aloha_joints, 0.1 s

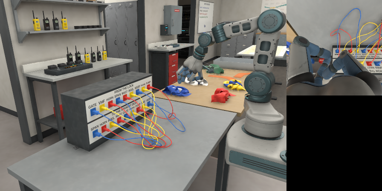R joints 72 -68 -10 124 -1 41 -47, 488 -177 242, 43 -1 -90, 65 70 30, 34, tips 0 -25 127, -23 0 98, 0 28 157, -29 0 157. Torso joints 585. Base. Camera -9 963 571, 54 -78 -31, -83 -56 -2
[1.253, -1.189, -0.180, 2.167, -0.017, 0.712, -0.820, 0.21, 0.000, -0.025, 0.127, -0.023, 0.000, 0.098, 0.000, 0.028, 0.157, -0.029, 0.000, 0.157, 0.585, 0.000, 0.000, 0.000]

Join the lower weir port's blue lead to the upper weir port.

[1.317, -1.143, -0.179, 2.168, -0.077, 0.717, -0.880, 0.21, 0.000, -0.025, 0.127, -0.023, 0.000, 0.098, 0.000, 0.028, 0.157, -0.029, 0.000, 0.157, 0.585, 0.000, 0.000, 0.000]
